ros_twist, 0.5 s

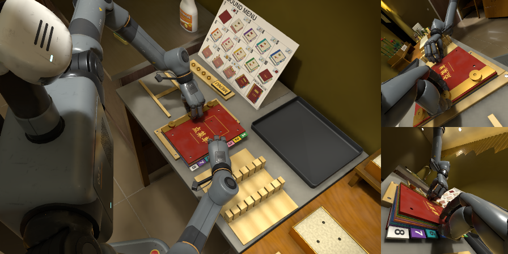R 424 260 42, 7 64 -77, 8 76 64, 12, tips 17 32 123, 25 61 125, 6 61 124, -14 61 121. L 369 428 51, 1 0 -100, -47 88 0, 16, tips 17 -29 123, 25 -62 124, 6 -61 124, -14 -43 57. Base. Camera 261 -395 1042, 8 61 -79, 99 -13 -1

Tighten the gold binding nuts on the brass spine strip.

right_twist: {linear: {x: 0.000, y: 0.000, z: 0.000}, angular: {x: 0.00, y: 0.00, z: 0.00}}
right_gripper: {position: 0.010}
right_thumb: {thumb_x: 0.000, thumb_y: 0.000, thumb_z: 0.000}
right_index: {index_x: 0.000, index_y: 0.000, index_z: 0.000}
right_middle: {middle_x: 0.000, middle_y: 0.000, middle_z: 0.000}
right_ring: {ring_x: 0.000, ring_y: 0.000, ring_z: 0.000}
left_twist: {linear: {x: -0.001, y: 0.002, z: 0.000}, angular: {x: -0.01, y: 0.01, z: -0.20}}
left_gripper: {position: 0.001}
left_thumb: {thumb_x: -0.003, thumb_y: 0.002, thumb_z: 0.002}
left_index: {index_x: 0.000, index_y: 0.000, index_z: 0.000}
left_middle: {middle_x: 0.000, middle_y: -0.001, middle_z: 0.002}
left_ring: {ring_x: 0.000, ring_y: 0.000, ring_z: 0.000}
cmd_vel: {linear: {x: 0.000, y: 0.000}, angular: {z: 0.000}}
